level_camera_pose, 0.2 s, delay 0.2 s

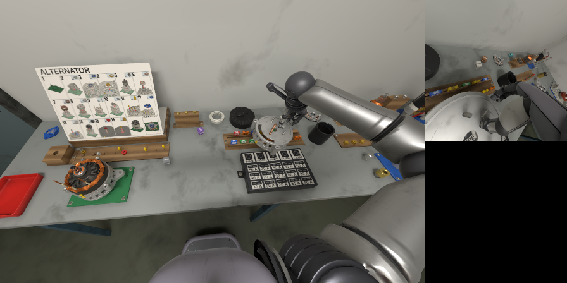R 277 438 398, -17 98 -9, 87 20 46, 43, tips 11 12 105, 21 60 105, 2 75 106, -8 36 47. Base. Head -6 54. Camera 618, 0 81 58, 100 0 0
R569609350483598491587520546043t500500500i500500500m500500500r500500500 B500500500 E500500

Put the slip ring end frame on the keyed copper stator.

R569609349482598491587520546028t504538487i496490498m502469490 B500503538
